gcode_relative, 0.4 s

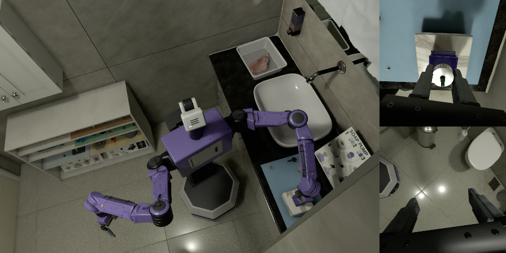R 193 -570 321, 43 1 -90, 65 -70 30, 94. L 529 345 134, 0 0 -100, 92 -38 0, 37. Base. Camera 664 -180 1705, -48 12 -87, 48 86 -14

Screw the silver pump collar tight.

T2 G91 G1 X-0.1 Y-0.6 Z0.7 A0.0 B0.1 C-45.6 S27.0
